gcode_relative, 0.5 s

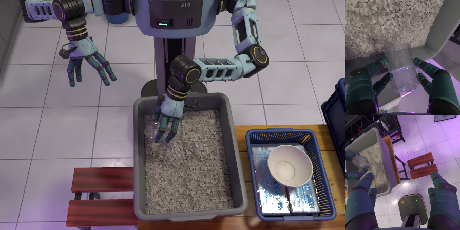R 443 -271 1131, 53 17 -83, -22 -92 -33, 112, tips 19 -66 131, 19 66 131, -19 66 131, -19 -66 131. L 589 -55 1051, 46 -34 -82, 88 15 44, 50, tips 19 29 131, 19 -37 131, -19 -29 131, -19 39 131. Camera 1027 -25 1921, -50 1 -87, 1 100 0

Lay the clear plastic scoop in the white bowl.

T1 G91 G1 X0.0 Y-0.1 Z0.0 A0.0 B0.0 C0.0 S111.3
T2 G91 G1 X-3.3 Y2.6 Z12.0 A0.0 B0.0 C0.0 S35.0
